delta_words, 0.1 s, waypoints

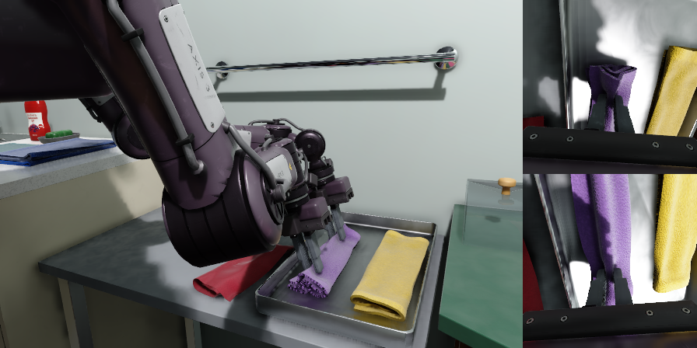R 81 347 659, 27 95 -14, 84 -30 -44, 11. L 152 348 798, 26 96 -13, 85 -29 -44, 11. Base. Camera 1104, -1 25 97, 100 4 0

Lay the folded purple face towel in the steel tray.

R down 1 tipaway 3 tipleft 6 close 2 L right 1 down 2 near 1 tipaway 3 tipleft 6 close 1 B500500500
